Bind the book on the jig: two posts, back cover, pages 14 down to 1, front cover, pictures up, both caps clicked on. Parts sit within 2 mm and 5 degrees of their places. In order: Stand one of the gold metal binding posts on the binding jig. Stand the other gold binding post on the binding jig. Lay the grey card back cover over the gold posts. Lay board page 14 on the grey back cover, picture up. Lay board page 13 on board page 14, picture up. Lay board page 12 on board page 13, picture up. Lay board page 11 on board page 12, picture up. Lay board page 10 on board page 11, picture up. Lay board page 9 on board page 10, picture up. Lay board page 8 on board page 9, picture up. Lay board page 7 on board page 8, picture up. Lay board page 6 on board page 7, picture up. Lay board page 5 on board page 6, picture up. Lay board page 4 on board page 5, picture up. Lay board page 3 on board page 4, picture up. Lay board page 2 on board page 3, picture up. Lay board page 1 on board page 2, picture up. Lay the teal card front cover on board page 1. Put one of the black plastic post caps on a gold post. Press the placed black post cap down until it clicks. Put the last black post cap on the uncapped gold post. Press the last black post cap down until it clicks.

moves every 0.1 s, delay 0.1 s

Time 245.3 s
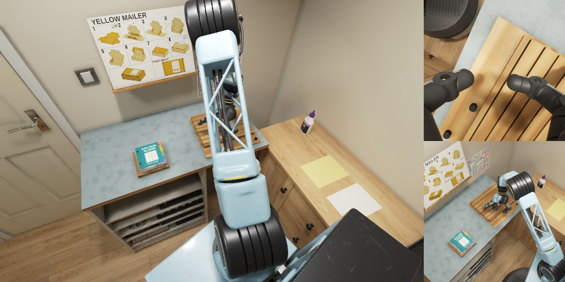C549 R509699436485595473424506565040t500463661i530625657m500526660r470621660e496546380

R534506509504480500500t500507498
R534506509504480500500t500506500
R534506509505480501500t500496503i500499501m500497499r500503497
R534506509506480501500t500502501i500499500m500501500r500505496e517503504
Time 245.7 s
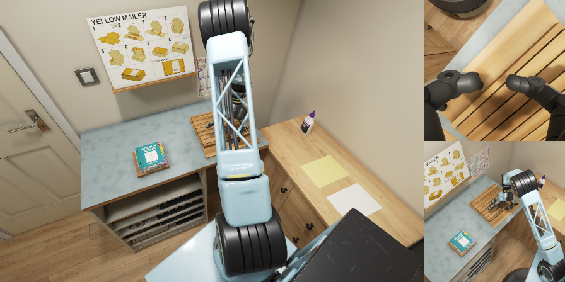C549 R523701439492596475409503542031t500471657i530625657m500525660r470621660e503548383

R534507508506481501500i500500499m500501500
R533507508506481501500t500504499i500501499r500503497
R532507508506481502500
R532507507506481502500
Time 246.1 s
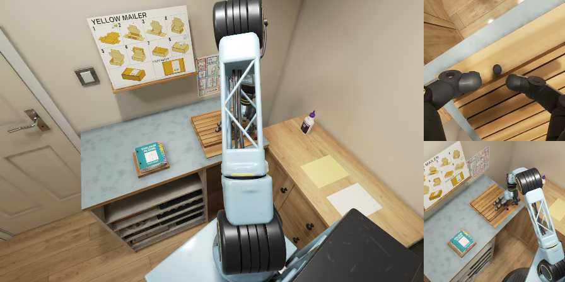C549 R537704443495598480401498515030t500472658i530625656m500525660r470624657e511549384

R530508507507481502500
R528508507507481502500
R527509506507481502500
R526509505508481502500
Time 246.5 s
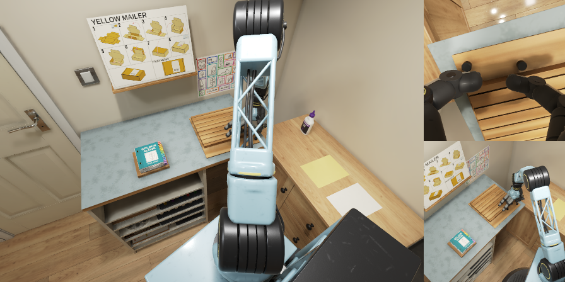C549 R547707445496599487401495491029t500472658i530625656m500525660r470624657e523550385

R522510504508482502500
R519511503508482501500
R512512502508482501500
R507513501508483501500e522501496
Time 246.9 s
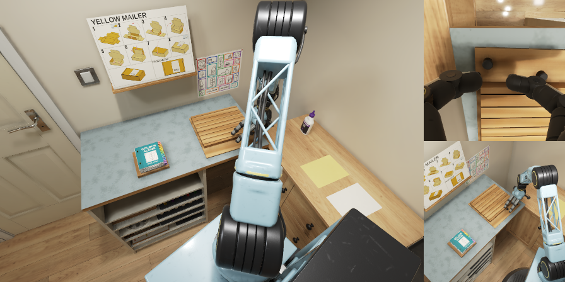C549 R557711448496600496407495465029t500473658i530625656m500525660r470624657e535551384

R503511499507487501500
R501509499505492500500
R500505500502496500500
hold
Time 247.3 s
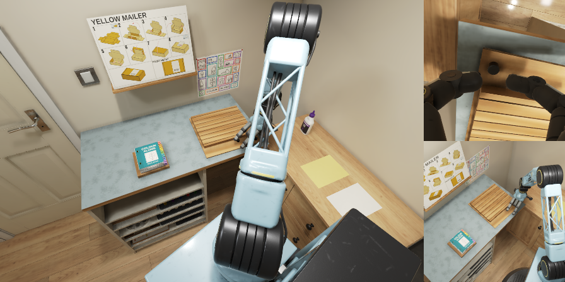C549 R559716448495600505415499447029t500473658i530625656m500525660r470624657e542551382

hold
R500499499
hold
R501502500
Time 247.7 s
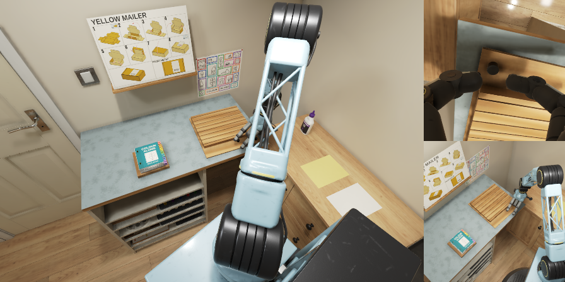C549 R558716448495600504416498446029t500473658i530625656m500525660r470624657e543552382

R501506500
R501511500
R501513500
R501513500
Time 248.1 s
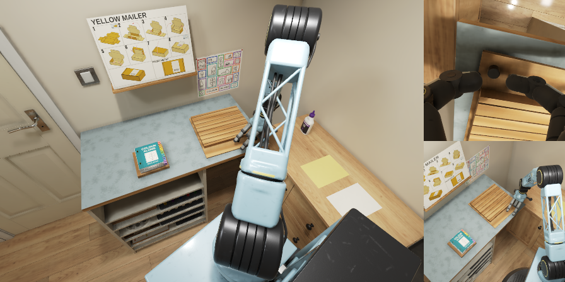C549 R559718448495600504416498446029t500473658i530625656m500525660r470624657e543553383

R500511500
R500507500
R500504500
hold
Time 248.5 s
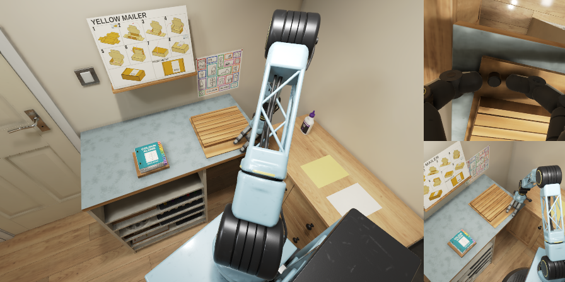C549 R559723448495600504416498446029t500473658i530625656m500525660r470624657e544556385

hold
Rt500502500m500497500
Rt500506500m500493500
Rt500509500m500490500
Rt500499500i500499501m500499500
Rt500501499i500496504m500497498r500497503
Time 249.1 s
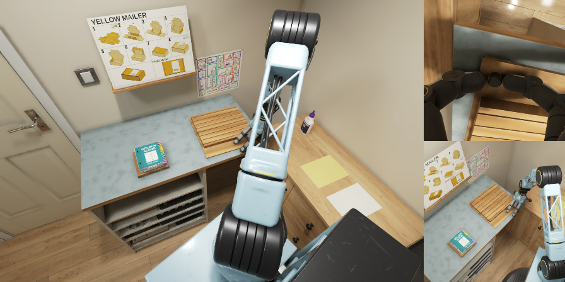C549 R559723448495600505416498446019t500477657i530625656m500520660r470624657e544556386

Rt500503499i500493506m500494497r500493506
Rt500504499i500493506r500493506
Rt500504499i500492506r500492506
Rt500505499i500492506m500496499r500492506
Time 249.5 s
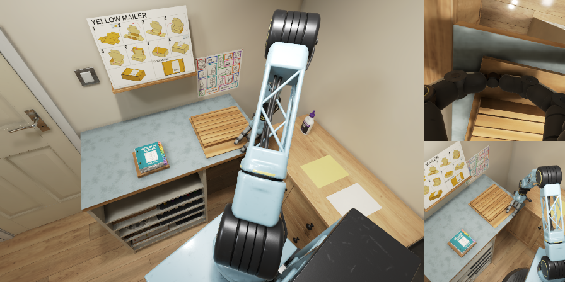C549 R559723448495600505416498446014t500478657i530619662m500516658r470619662e544556386

Ri500492506r500492506
Ri500492505m500495499r500492505
Rt500505499i500492505m500494498r500492505
R500497500i500492505m500493497r500492505
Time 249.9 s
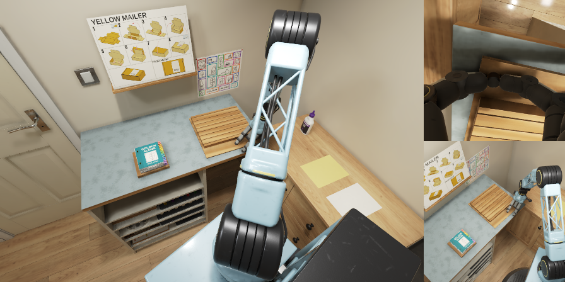C549 R559723448495600504416498446013t500480657i530610669m500516659r470613666e545556386

R498491500i500492505r500492505
R489480499r500492505
R477471497i500497501r500492505
R463469495r500493504
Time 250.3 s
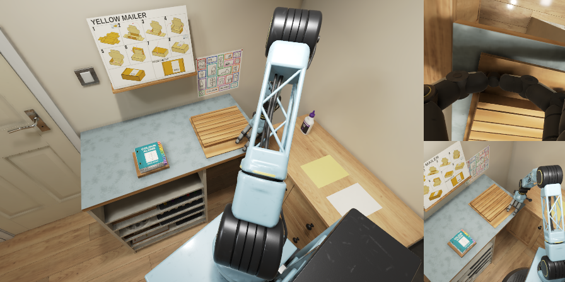C549 R557720447495600504416498446013t500480658i530601674m500516659r470605671e543554384

R453472494i500499500e464475487
R448477493i500496501e461478488
R447479492e462480488
R446482491500501500500i500496502r500498500
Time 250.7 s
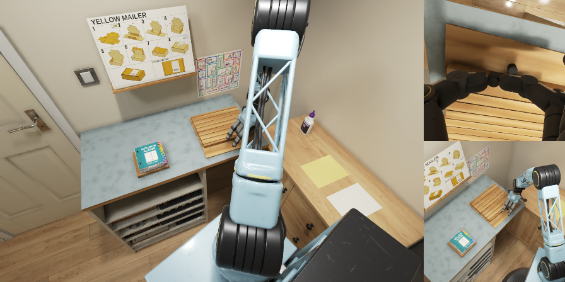C549 R543709446495600505416498446013t500480658i530599674m500516659r470599675e530543378

R446484491
R445486490r500498501
R445487490
R444489489
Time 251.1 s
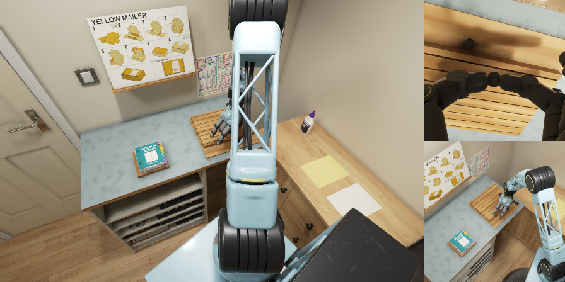C549 R519701442495600505415499447013t500480658i530594677m500516659r470596675e516537373

R444490489499501500500e464493489
R443492489e463494488
R443493489e465495488
R444495488e467497489
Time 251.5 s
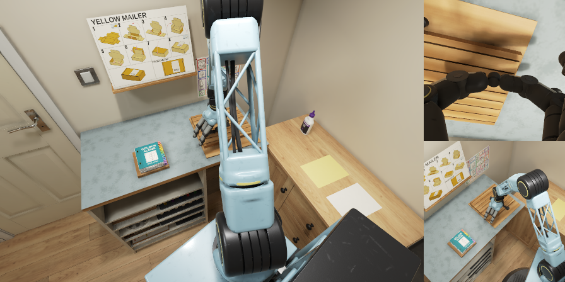C549 R499698438496600505415499448013t500480658i530594677m500516659r470596676e502533368

R444496488e467498489
R443498488e467500490
R443499488500501501500e467501490
R444501487e468503490
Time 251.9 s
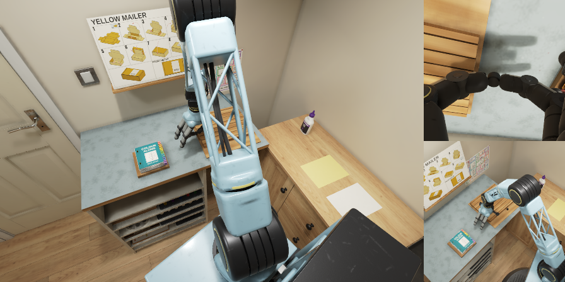C549 R476696434496600505414499448013t500480658i530594677m500516659r470596676e488532364

R444502486e468504490
R443503486e468506490
R444502487500501500500e467506490
R444503487
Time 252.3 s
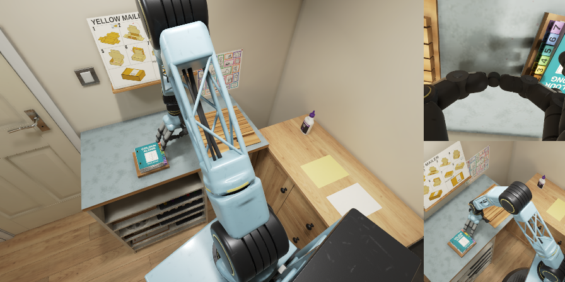C549 R450696428495600505414498449013t500480658i530594677m500516659r470596676e474534360

R445503487
R445504486
R445505486500501501500
R444505486
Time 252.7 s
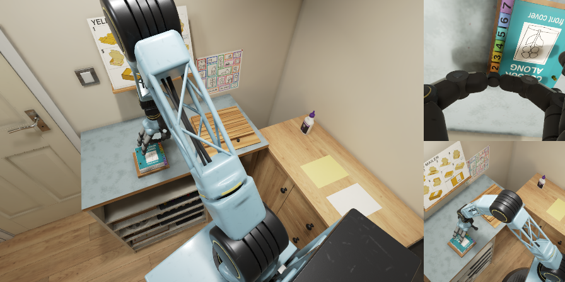C549 R427698423496600505413499450013t500480658i530594677m500516659r470596676e461537356

R446507486500501500500
R454508488e470515489
R463508490e476513491
R478507494500501501500
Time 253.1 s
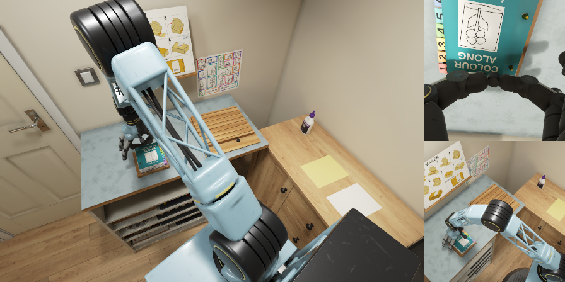C549 R406700418496600505413499451013t500480658i530594677m500516659r470596676e449543351

R490506498
R498504500
R500502500
hold
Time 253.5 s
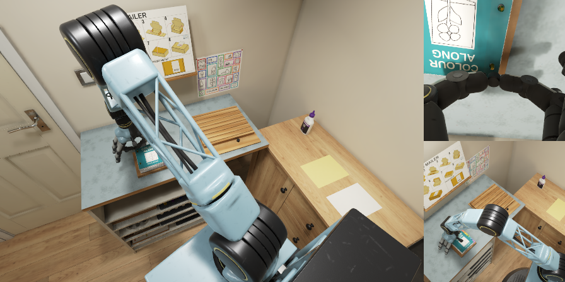C549 R400703416496600505412498452013t500480658i530594677m500516659r470596676e444546350

hold
hold
R501504500501500497500
R502508500503500495500
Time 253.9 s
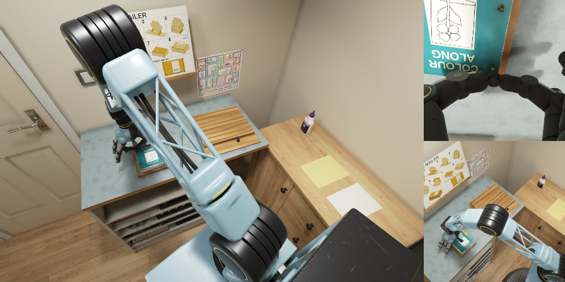C549 R400703416495600505412498452013t500480658i530594677m500516659r470596676e445546351

R501510499503500496500
R501509500502500498500
R502507500
R501506500
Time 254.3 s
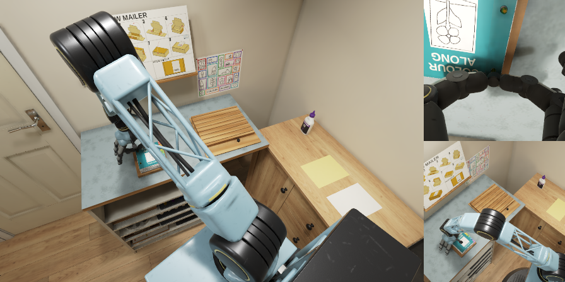C549 R400706416500600508412504452013t500480658i530594677m500516659r470596676e440548349

R500505499
R500505500
hold
hold
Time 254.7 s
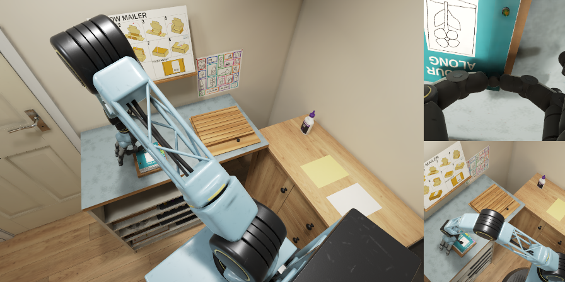C549 R400709416500600508412504452013t500480658i530594677m500516659r470596676e439550349

hold
hold
Rt500504498m500495498r500499500
Rt500501499m500498499r500499500
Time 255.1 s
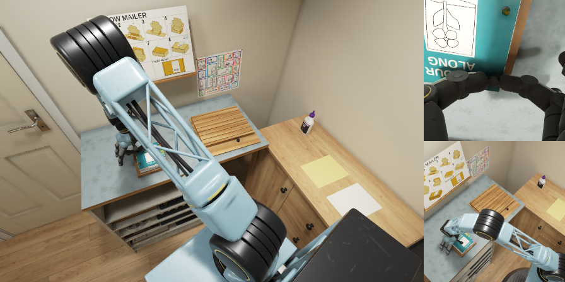C549 R400709416500600508412504452013t500480658i530594677m500516659r470596676e439550349

Rt500499500m500501500r500501500
Rr500501500
Rt500499500
Rt500499500m500501500
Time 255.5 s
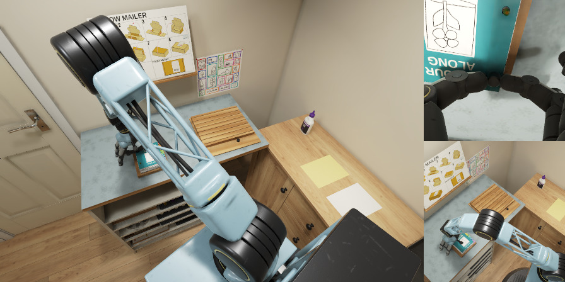C549 R400709416500600508412504452015t500479658i530594677m500517660r470596676e439550349

Rt500496500m500503500
Rt500492500i500510495m500508500r500509495
Rt500494500i500517491m500507500r500516491
Rt500497500i500517490m500504500r500520487
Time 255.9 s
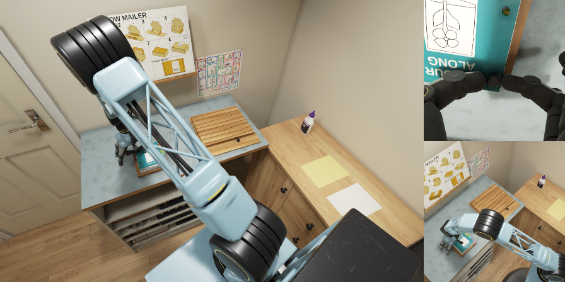C549 R400709416500600508412504452022t500475658i530596676m500521660r470598675e439550349

Ri500516489r500515489
Ri500514489r500513490
Ri500511491r500509493
R500495500498500500500
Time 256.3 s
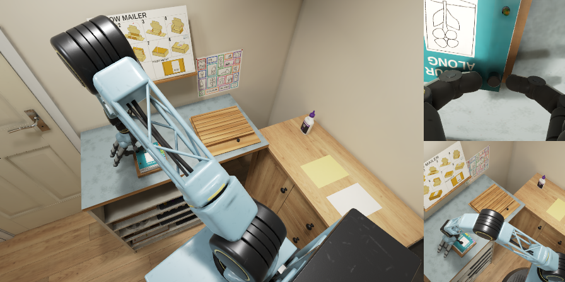C549 R400709416500600508412504452029t500472658i530615664m500525660r470617663e439550349

R500490500497500500500r500502498
R500488501495500500500i500502499
R499491500494500500500
R500495501495500500500
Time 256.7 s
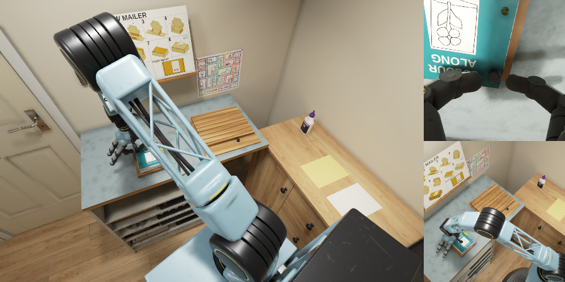C549 R400706416500600504412502452029t500472658i530624657m500525660r470624657e441549350

R500498500
hold
hold
hold
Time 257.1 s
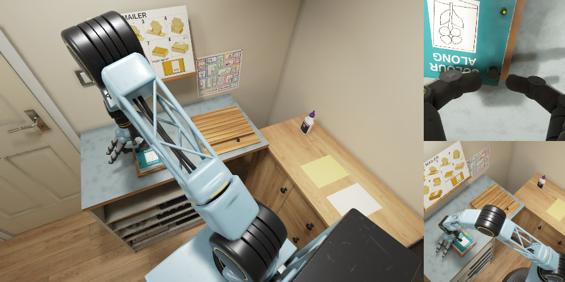C549 R400705416500600500412500452029t500472658i530625657m500525660r470624657e442549352

Rt500504500m500497500
Rt500505500m500496500
Rt500505500m500496500
Rt500504500m500496500
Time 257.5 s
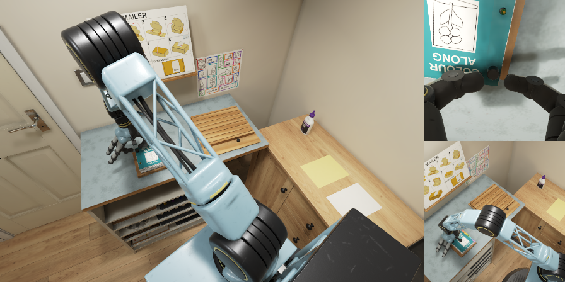C549 R400705416500600500412500452024t500475658i530625657m500523660r470624657e443549352

Rt500503500m500496500
Rt500503500m500496501
Rt500503500m500496501
Rt500504500m500495500
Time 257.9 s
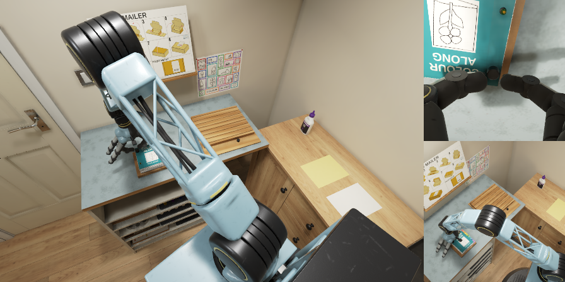C549 R400705416500600500412500452015t500479658i530625657m500517660r470624657e443549352

Rt500504500m500495500
Rt500504500m500495500
Rt500504500m500495500
Rt500504500m500495500
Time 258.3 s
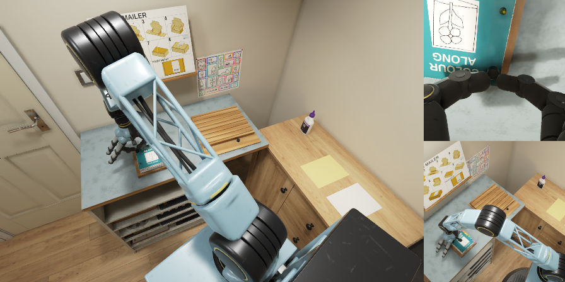C549 R400705416500600500412500452005t500483659i530625657m500512660r470624657e443549352

Rt500505499
Rt500505499m500497500
R500501500t500505499
R500503500t500502499m500496498r500500501
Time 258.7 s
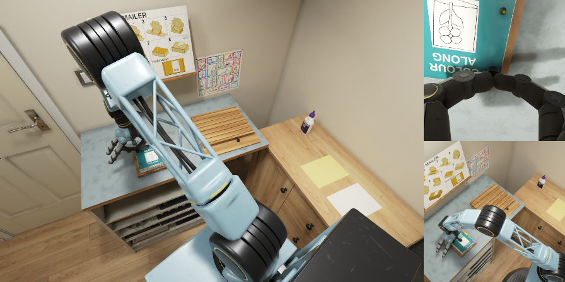C549 R400705416500600500412500452000t500488659i530625657m500508661r470624657e443549352

R500505500t500501498i500497503r500495505
R501506500t500501498i500495505r500493506
R501508500i500494505m500496498
R501510499t500504498m500493496
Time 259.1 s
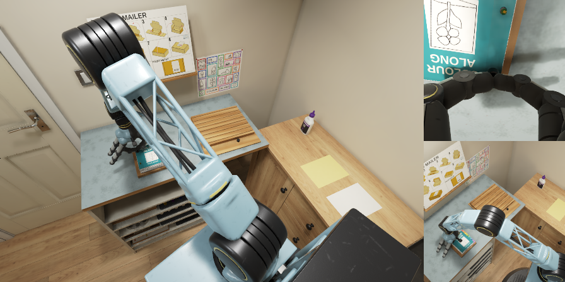C549 R400706416500600500412500452000t500488658i530622659m500507660r470620661e442550353

R501514499t500509495i500498502m500485491r500501499
R501517499t500514492i500498501m500478486r500499500
R501520499i500496503r500498502
R501523499i500494504m500479489r500497502
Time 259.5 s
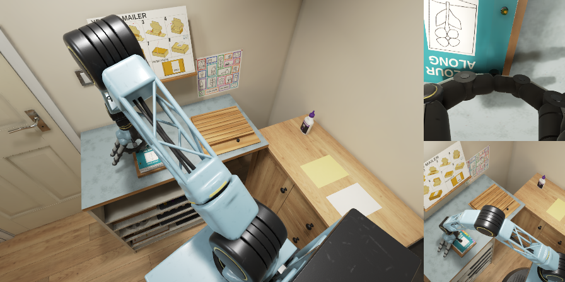C549 R400708417500600501412500452000t500489654i530615665m500506656r470613667e441551354

R501524498t500512496i500492505
Rm500480491r500498501
Ri500494504r500496502
Ri500493504r500495503
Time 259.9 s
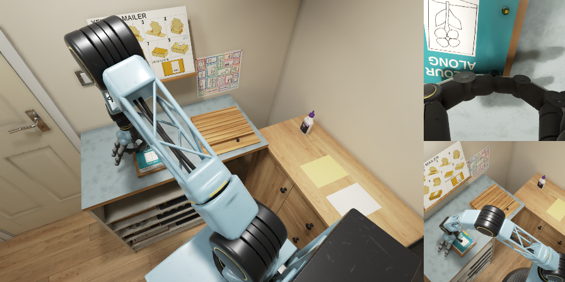C549 R400708417499600501412500452000t500489652i530606671m500506654r470609670e441551355

Ri500495503r500494503
Rr500494503
Ri500498501
R500521498t500511497i500499500m500480492r500496502
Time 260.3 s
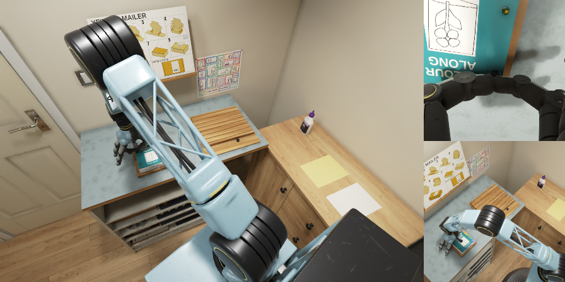C549 R400708417499600501412500452000t500489652i530601674m500506654r470602673e441551355

R500512498t500505500i500505497m500489497r500504498e495506501
R500501499t500493504i500515491m500505503r500516490e497500497
R500493499t500484506i500516490m500518505r500516490
R500487499t500484506i500513491m500519505r500516489
R500485500500501500500t500489502i500507494r500512490
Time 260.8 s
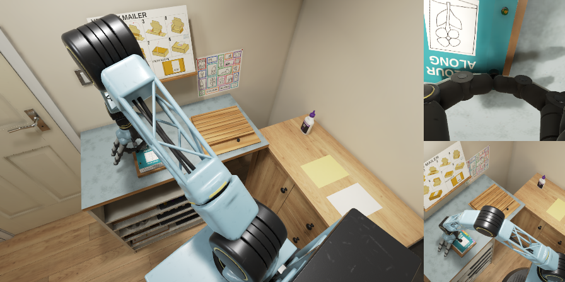C549 R400707416500600500412500452004t500484656i530613667m500511657r470612667e442550353

R500488500500503500500i500505495
R499492500500509500500i500505496
R500494500500515500500i500504496
R500494500500519500500i500505496
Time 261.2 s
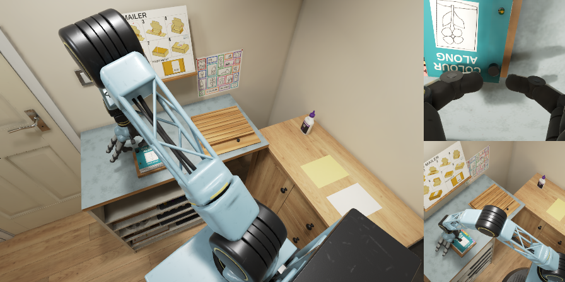C549 R400702416500600500411500454028t500473657i530616664m500525660r470623658e443547351

R501495500500521500500i500505496
R500496500500521500500i500508493
R500496500500520500500i500505496
R502497500500520500500
